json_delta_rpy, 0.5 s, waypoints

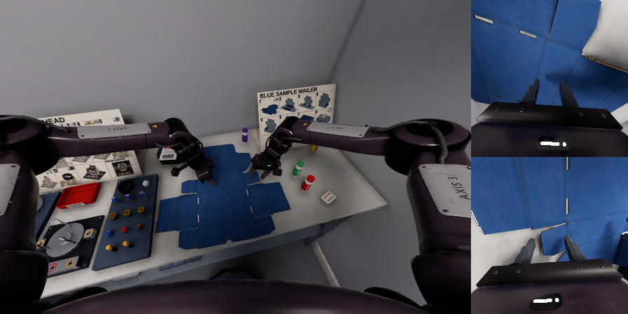R 540 -95 26, -6 34 -94, -16 93 34, 60. L 506 103 50, 5 -26 -96, 93 37 -5, 41. Base. Head 0 49. Camera 136 -1 624, 65 0 -76, 0 -100 0

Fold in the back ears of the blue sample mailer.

{"right": {"position": {"x": -0.5, "y": 0.6, "z": 0.2}, "rotation": {"roll": -0.1, "pitch": 0.0, "yaw": 0.0}}, "left": {"position": {"x": -11.5, "y": 64.4, "z": 14.6}, "rotation": {"roll": 0.8, "pitch": 11.8, "yaw": 40.3}, "grip": 0.55}, "base": {"forward": -0.2, "left": 0.0, "turn_left": 0.0}, "head": {"pan": -0.1, "tilt": -0.1}}
